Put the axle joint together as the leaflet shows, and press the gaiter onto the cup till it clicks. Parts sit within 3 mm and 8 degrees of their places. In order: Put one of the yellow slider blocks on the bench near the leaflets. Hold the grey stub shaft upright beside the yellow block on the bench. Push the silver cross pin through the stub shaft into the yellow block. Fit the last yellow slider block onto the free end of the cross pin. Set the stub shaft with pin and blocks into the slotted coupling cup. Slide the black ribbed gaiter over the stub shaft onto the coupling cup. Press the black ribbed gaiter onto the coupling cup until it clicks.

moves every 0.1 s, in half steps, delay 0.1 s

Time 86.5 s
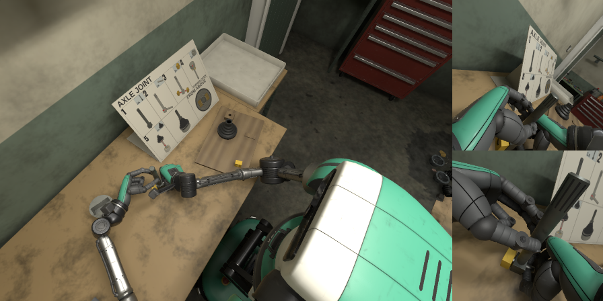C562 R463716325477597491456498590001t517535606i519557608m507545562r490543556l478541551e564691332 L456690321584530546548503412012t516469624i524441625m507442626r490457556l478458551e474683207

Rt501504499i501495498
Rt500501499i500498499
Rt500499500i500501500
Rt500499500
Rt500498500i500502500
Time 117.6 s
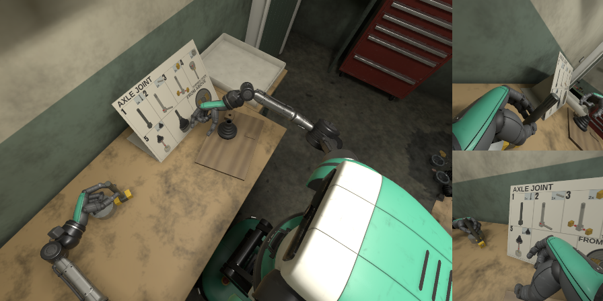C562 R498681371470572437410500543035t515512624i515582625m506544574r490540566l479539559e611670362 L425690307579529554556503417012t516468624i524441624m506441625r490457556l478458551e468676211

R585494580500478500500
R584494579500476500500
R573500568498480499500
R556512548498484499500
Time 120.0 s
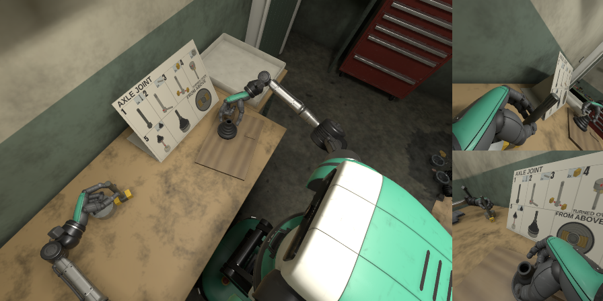C562 R525694389487570430402500518035t515512624i515582625m506544574r490540566l479539559e615670362 L425690307579529554556503417012t516468624i524441624m506441625r490457556l478458551e468675211

Rt500505500i500495500
Rt500504500i500495500
Rt500504500i500495500
Ri500495500
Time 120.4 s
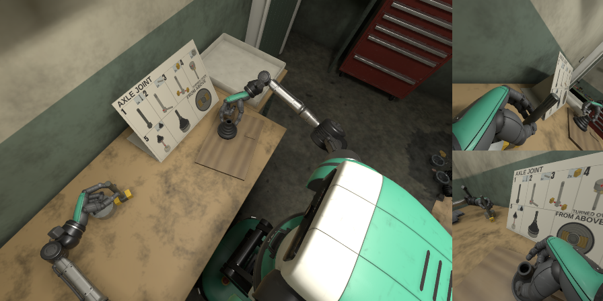C562 R525694389487571430402500518028t515517624i515576625m506544574r490540566l479539559e615670362 L425690307579529554556503417012t516468624i524441624m506441625r490457556l478458551e468675211

Rt500504500i500494500
Rt500504500i500494500
Rt500504500i500494500
Rt500504500i500494500
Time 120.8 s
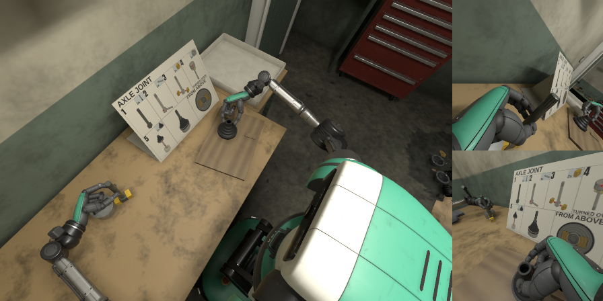C562 R525694389487571430402500518020t515522624i515569626m506544574r490540566l479539559e615670362 L425690307579529554556503417012t516468624i524441624m506441625r490457556l478458551e468675211

Rt500504500i500499500
Rt500501500
Rt500507498i501490497r500500499
Rt501515496i502482495m500500497r500500497l500500497
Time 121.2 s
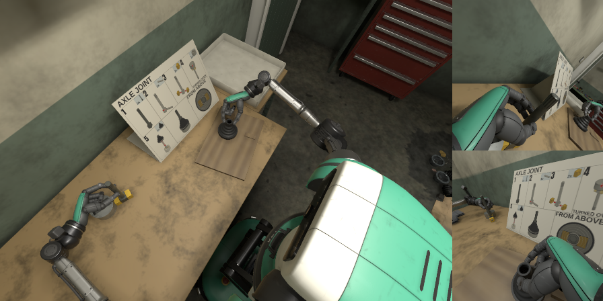C562 R525694389487571430402500518016t515524624i515567626m506544574r490540566l479539559e615670362 L425690307579529554556503417012t516468624i524441624m506441625r490457556l478458551e468675211

Rt502521494i504477493
Ri503480493m500500497r500500497
Rt502521494i503481493m500500497r500500497l501501498
Rm500500497l501501498
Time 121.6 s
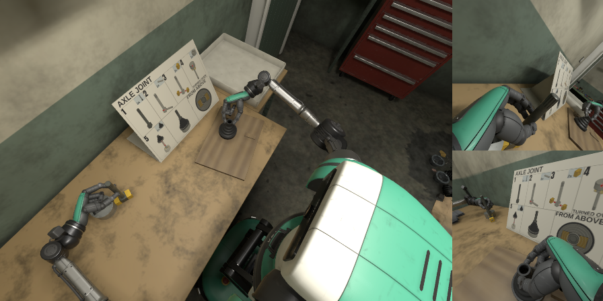C562 R525694389487571430402500518011t515526624i516562625m506544571r490540563l478540556e615670362 L425690307579529554556503417012t516468624i524441624m506441625r490457556l478458551e468675211

Rm500500497r500500497l501501498
R501496498m500500497l500500498 L501496498
R501478498m500500497r500501497l500500498 L503480499
R500456500 L504462502
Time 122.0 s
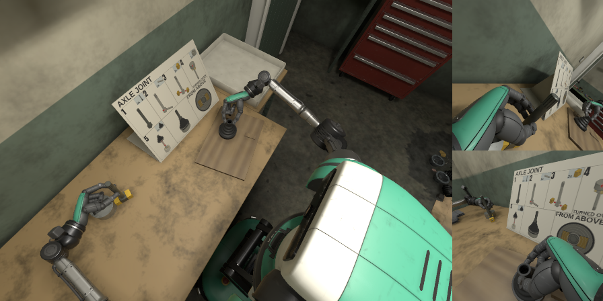C562 R525694388487571430402500518011t515527624i515562625m506544566r490540559l479541553e615670362 L425690307579529554556502417012t515469624i524441624m506441625r490457556l478458551e468675211

R495442496t503521494m500500497r500501498l500501498 L506446502
R487442486500502500500 L506440502
R461448470500508500500 L497442492505498504500
R437454454500512500500m500501499r500501499 L484452476510494507500e497490472
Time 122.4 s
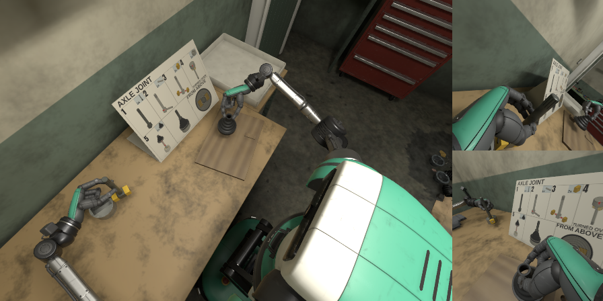C562 R522682387486571431402500520011t515527624i515562625m506544563r490541557l478541551e614667363 L426679307578529555556503417012t515468624i524441624m506441625r490457556l478458551e467674209

R419458439500514500500 L469474456517488512500
R411460434499516502500 L458490441522486516500
R408462430499516502500t504520494r499502499 L458498441522486516500
R407462432500518500500 L466500453518490514500
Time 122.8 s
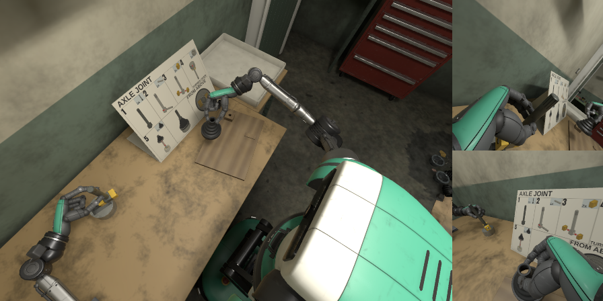C562 R504673374479571433405500530012t515527624i515563625m506545562r490542556l478542551e609668364 L418674298570529565562519424012t515469624i524441624m506441625r490457556l478458551e468674202

R409460433502518501500 L480510472511494509500
R409460433501518503500 L492518488
R409462433499518502500 L499512497
R409462433500516500500e425488498
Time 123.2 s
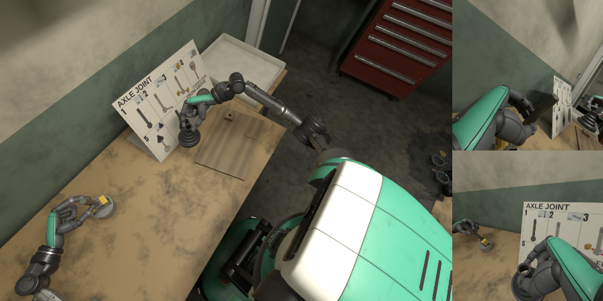C562 R483665360470571436409500542012t516527624i515563625m506545562r490543556l478542551e597668364 L414678292566528569564528428012t515469624i524441624m506441625r490457556l478458551e470676201

R409462433502516501500e420482494 L503496499t504480493
R409462433502518501500
R407460432499518502500
R409462433499518502500
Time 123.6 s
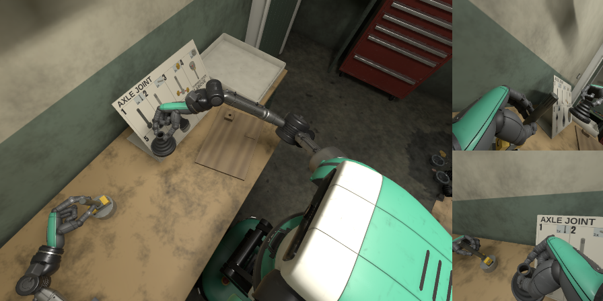C562 R462657345463571441415500553012t516527624i515563625m506545562r490543556l478542551e579665363 L414678292566528569564528428012t516469624i524441624m506442625r490457556l478458551e470676201

R414466437502516501500
R420468442502516501500
R439474454500514500500
R459482469500510500500
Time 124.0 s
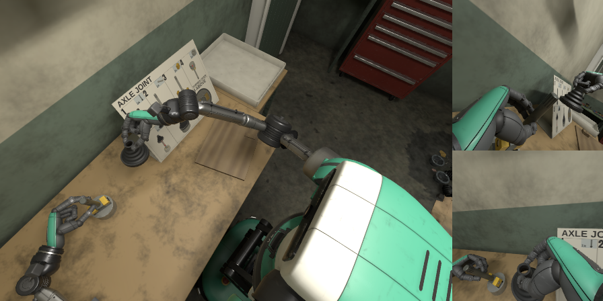C562 R446651334456571445421499561012t516527624i515562625m506545562r490543556l478542551e560659356 L414678292566528569564528428012t516469624i524441624m506442625r490457556l478458551e470676201

R480492485
R495498496
hold
R502498501
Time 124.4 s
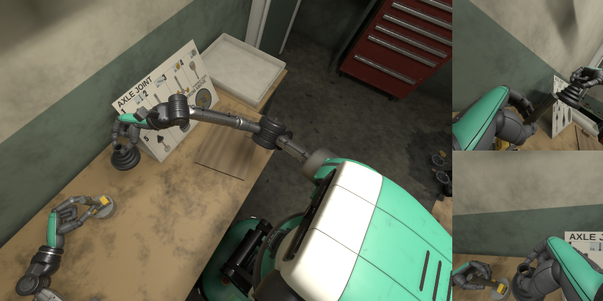C562 R440648329454571447424499565012t516527624i515563625m506545562r490543556l478542551e554657352 L414678292566528569564528428012t516469624i524441624m506442625r490457556l478458551e470676201

hold
hold
L501500498501500503500
Rt501521494 L501502498503500503500
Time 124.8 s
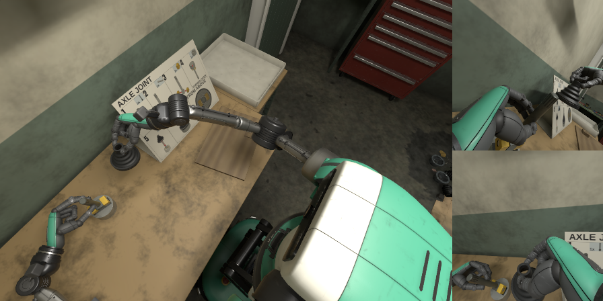C562 R439648329454571447424499565012t516527624i515562625m506545562r490543556l478542551e554657352 L414678292566528569564528428012t516469624i524441624m506442625r490457556l478458551e470676201

L501502498503500503500
L503500497503500503500t502479493m500507497
L503502497
L501504498
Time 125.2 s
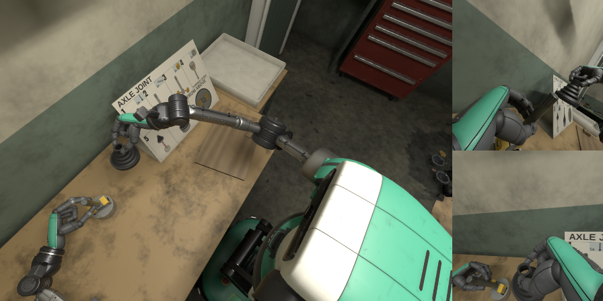C562 R439648330454571447424499565012t515527624i515563625m506545562r490543556l478542551e554657352 L414679292565529570563531428012t516469624i524441624m506442625r490457556l478458551e470677201

L500504500
L503504499
hold
L504498495
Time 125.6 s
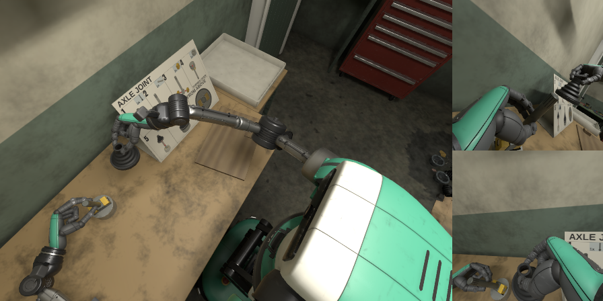C562 R439648330454571447424499565012t515527624i515563625m506545562r490543556l478542551e554657352 L414680292566529570563531428012t516469624i524441624m506442625r490457556l478458551e471677201

L505496493
L504496495
L499496502495500496500
L494498508491500492500
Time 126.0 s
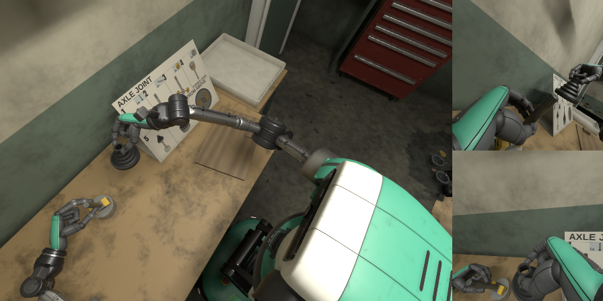C562 R440648329454571447424499565012t515527624i515563625m506545562r490543556l478542551e554657352 L415680291566529570563530428012t516469624i524441624m506442625r490457556l478458551e471678200

L491498511487500490500
L489498511487500490500
L492496509488498488500
L492498509488498488500
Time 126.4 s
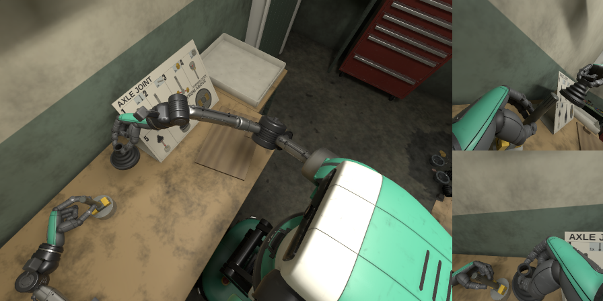C562 R439648330454571447424499565012t515527624i515563625m506545562r490543556l478542551e554657352 L413681294568530567565518426012t516469624i524441624m506442625r490457556l478458551e469675203

Rt504520493 L490500513488500488500
L487498514489500491500
L492498508492500494500
hold
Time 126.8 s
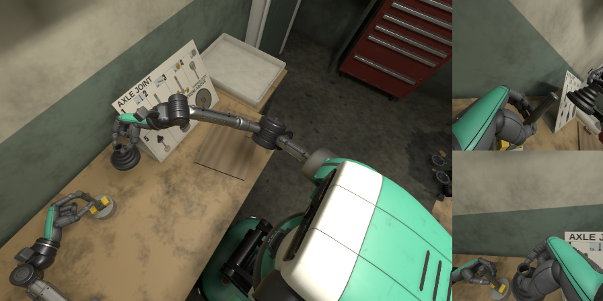C562 R439648330454571447424499565011t516527624i515563625m506545562r490543556l478542551e554657352 L410681296570530565566506425012t516469624i524441624m506442625r490457556l478458551e466672206

hold
hold
hold
L502496501
L502494501
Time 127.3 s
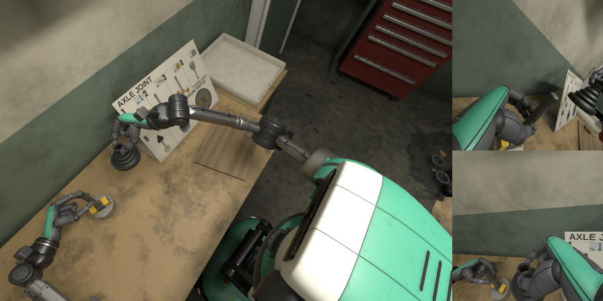C562 R440648329454571447424499565011t516527623i515563625m506545562r490543556l478542551e554657352 L411681296570530564566505425012t516469624i524441624m506442625r490457556l478458551e466671207

Rt501520495
hold
hold
hold
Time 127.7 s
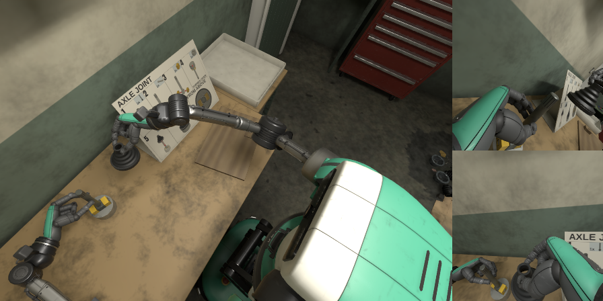C562 R439648329454571447424499565012t516527624i515563625m506545562r490543556l478542551e554657352 L411681296570530564566505425012t516469624i524441624m506442625r490457556l478458551e466671207

L501502498
L501506498
L501510498
L502510501
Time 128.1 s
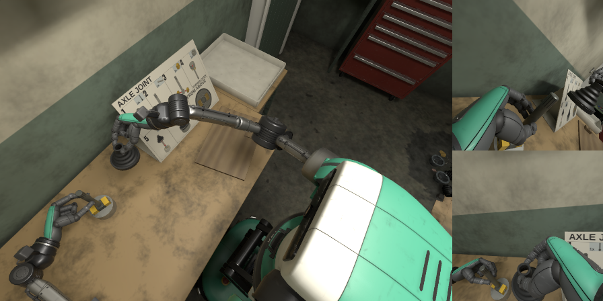C562 R440648330454571447424499565012t515527624i515563625m506545562r490543556l478542551e554657352 L411682296570530564566505425012t516469624i524441624m506442625r490457556l478458551e466671207

L502510501
L501510498
L501512498
L501512498
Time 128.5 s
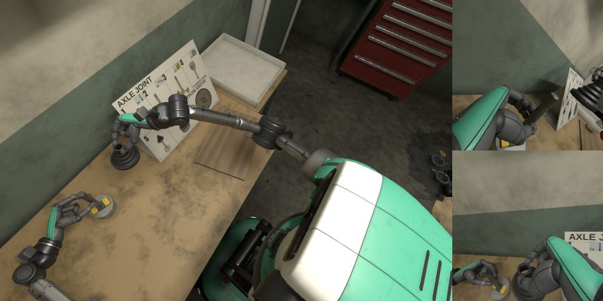C562 R440648330454571447424499565012t515527624i515563625m506545562r490543556l478542551e554657352 L411685296570530564566505425012t516469624i524441624m506442625r490457556l478458551e466672208

L501510498
L503508499
L502504501e497498497
Lt504479492
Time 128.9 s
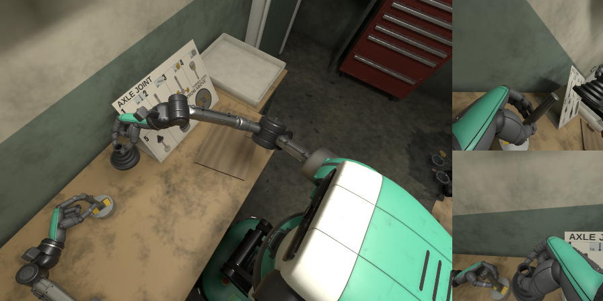C562 R439648330454571447424499565012t515527624i515563625m506545562r490543556l478542551e554657352 L411688296570530564566505425012t515469624i524441624m506441625r490457556l478458551e467673208

hold
hold
R486496481 L503500499t502484495i498508497m499506497
R470496463 Lt501495499i499503499m500502499
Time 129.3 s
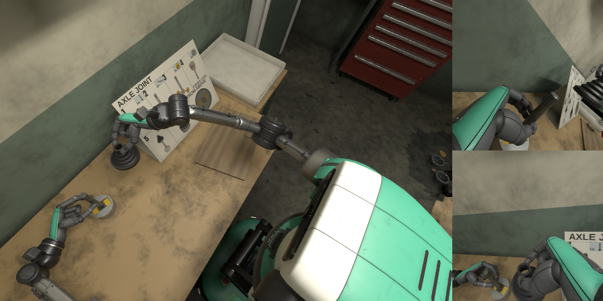C562 R440648330454571447424499565011t515527624i515563625m506545562r490543556l478542551e554657352 L411688296570530564566505425012t516468624i524441625m506441625r490457556l478458551e466672208

R452494440e456476466 Lt500501500i500499500m501500500
R438494426 Lt500501500m500499500
R431492418502502501500 Lt500502500i500499500m500498500
R430494415e442458436 L497498497t500502500i500498500m500498500
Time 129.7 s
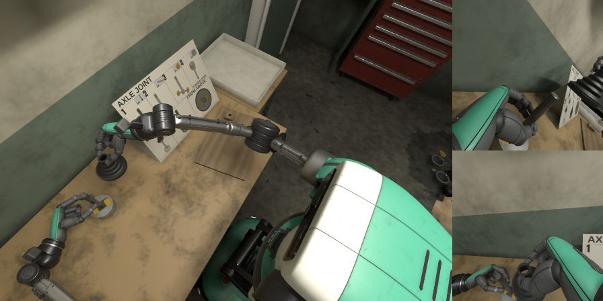C562 R430647318454571447424499565011t515527624i515563625m506545562r490543556l478542551e545652345 L411688296570530564566505425016t516470624i524439625m507440626r490457556l478458551e466672208

R438494421e453442447 L485492485t500505500i500495500m500493500r500501501l500501501
R449496437e465444455 L473486471t499510500i500487500m500488500r500503503
R466504462e479466467 L467482460t499514500i500483500m500484500r500502506l501502505
R483512480e490488483 L473480451t499510500i500488500l501501504
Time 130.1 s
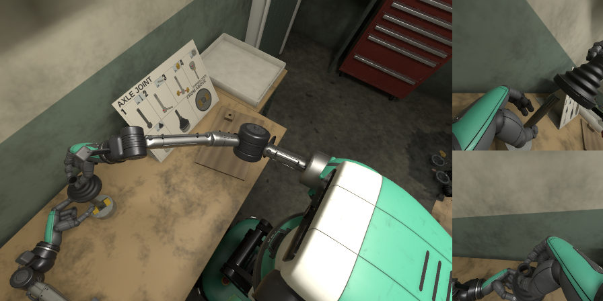C562 R417647303454571447424499565012t515527624i515563625m506545562r490543556l478542551e535642333 L408687294570530564566505425024t516474624i524435625m507434626r490458557l478459551e465670209

R494512493e497498497 L503482436i499495500r500500503
L534482421r500500502l500500502
L556480409r500500502
L567480405503500499500r500500502l500500502
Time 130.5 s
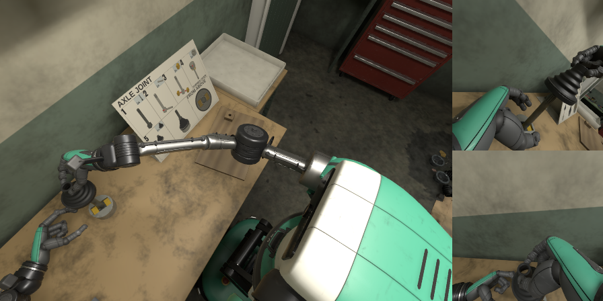C562 R413649299453571447424499565011t515527624i515563625m506545562r490543556l478542551e533640331 L407683279570531565567505426050t515485624i524420625m507421626r490460563l478460556e467670198

L570482408r500500502
Rt503520493 L563482418r500500502l501500502e549470395
L550486439e540474426
L534490456e533494460
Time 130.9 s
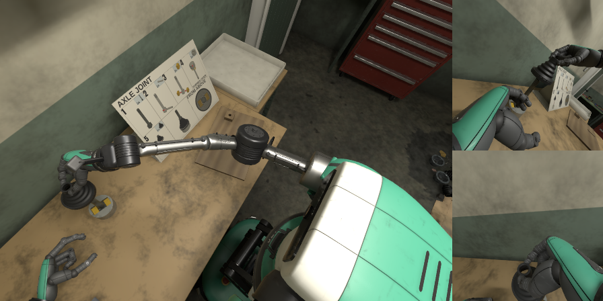C562 R413649299453571448424498565011t515527624i515563625m506545562r490543556l478542551e533640331 L422679260569530565567506426050t515486624i523420625m507421626r490460565l478460558e478668172

L517496475e518504484
Le505504498
hold
hold
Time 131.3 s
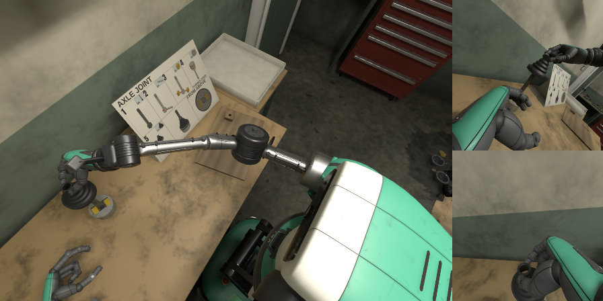C562 R413649299453571448424498565011t516527624i515563625m506545562r490543556l478542551e533640331 L426678254570530565567506426050t515486624i523420625m507421626r490460566l479461559e483667166

L502498501
hold
R501506503498500499500
R499522508e503500508
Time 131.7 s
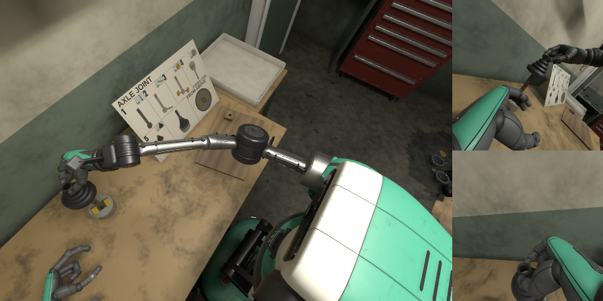C562 R413649299453571448424498565011t516527624i515563625m506545562r490543556l478542551e533640331 L426678254570530565566506425050t515486624i523420625m507421626r490460566l479461559e482667166

R496538509496500498500e506500511 L500500500
R498546506e508504512
R501552503e507504514
R502554501e507498514
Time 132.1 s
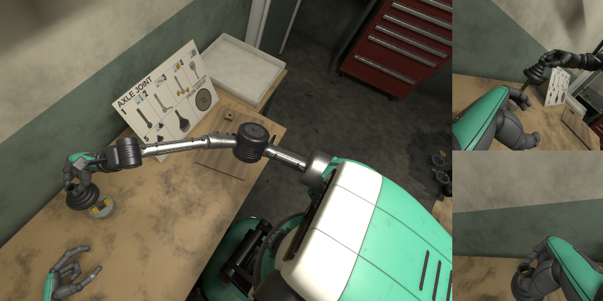C562 R413656300454571446424500565011t516527624i515563625m506545562r490543556l478542551e534641332 L426678254570530565566506425050t515486624i523420625m507421626r490460566l479461559e482667166

R501558498e507498509
R503564499e503496508
R503568499e503506503
R502570501e501520498
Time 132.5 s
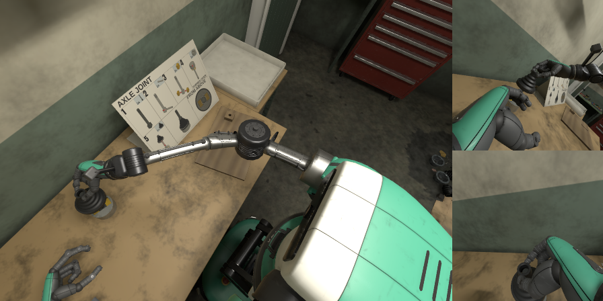C562 R413667300454570446424500565012t516527624i515564625m506545562r490543556l478542551e536640335 L426678254570530565566506425050t515486624i523420625m507421626r490460566l479461559e482667166

R501566498e500528496
R501556498e500528496
R501542498e501520494
R501528498
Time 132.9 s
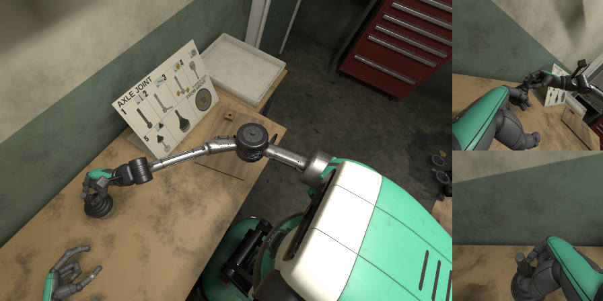C562 R413682300454571446424500565013t516527624i515564625m506545562r490543556l478542551e536645334 L426678254570530565566506425050t515486624i523420625m507421626r490460566l479461559e482668166

R501520498
R501522498
R500526500t500520494
R499532502
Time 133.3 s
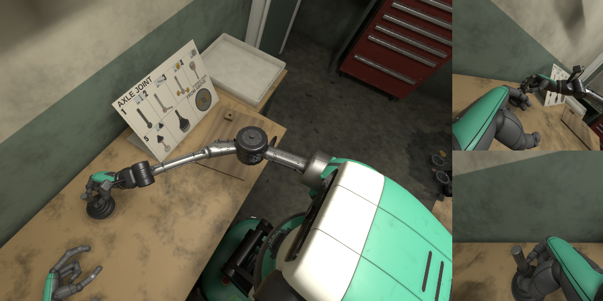C562 R413687300453570446424500565013t517526624i516564625m506545562r490543556l478542551e536648333 L427678254570530565566506425050t515486624i523420625m507421626r490460566l479461559e482667166

R497540501
R497546501
R498554499
R498562499501502494500
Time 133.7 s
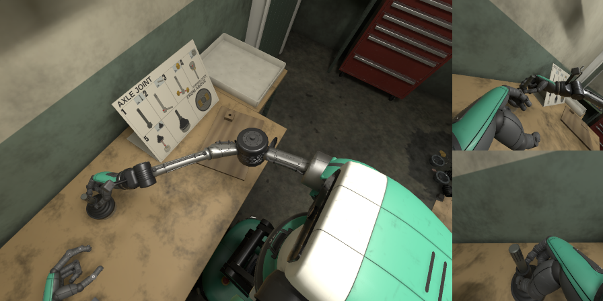C562 R413688300452569446424498565014t519525624i517563625m506545562r490543556l478542551e536649333 L427678254570530565566506425050t515486624i523420625m507421626r490460566l479461559e482667166

R498562499
R491502501501500498500 L490506502
Rt495521494i502477492
hold
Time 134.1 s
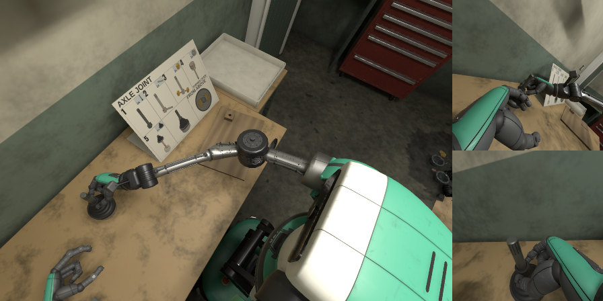C562 R413691300452569446424498565014t520526624i516566625m506545562r490543556l478542551e536651333 L427678254570530565566506426050t515486624i523420625m507421626r490460566l479461559e483668166

Rt501521494i503479493
hold
Rt502516496i503484495
Rt502509498i502490497
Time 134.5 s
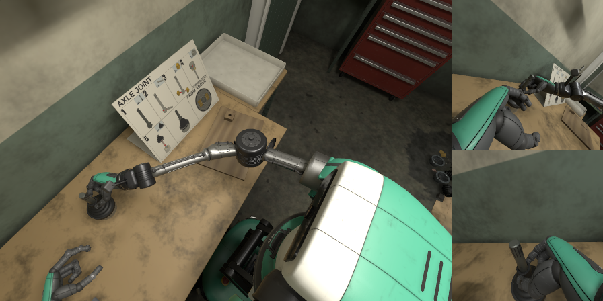C562 R413690300452569446424498565013t517526624i515564625m506545562r490543556l478542551e536651333 L426678254570530565566506425050t515486624i523420625m507421626r490460566l479461559e482667166

R500498500499500497500
R504492502501500494500t501510498i501490498
R506488501
R504492500501500498500t502512497i501489497
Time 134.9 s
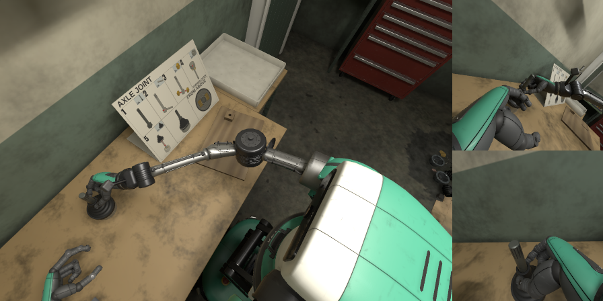C562 R413690300453570446424500565014t518525624i515565625m506545562r490543556l478542551e536650333 L426678254570530565566506425050t515486624i523420625m507421626r490460566l479461559e482667166

R502498501t502510498i501489497
Rt503512497i502487496
Rt503514497i502485496
R502496501t504518495i503482494
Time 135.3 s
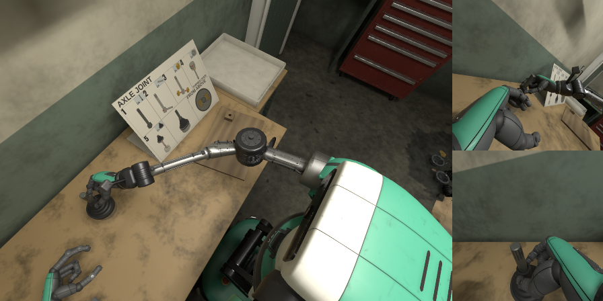C562 R413689300454570446424500565014t517526624i515565626m506545562r490543556l478542551e536649333 L426678254570530565566506425050t515486624i523420625m507421626r490460566l479461559e482667166

R502488501t504520494i503481493
R501490498t504521493i504478492
R501504498i503479493
R503518499t502519494i503482494
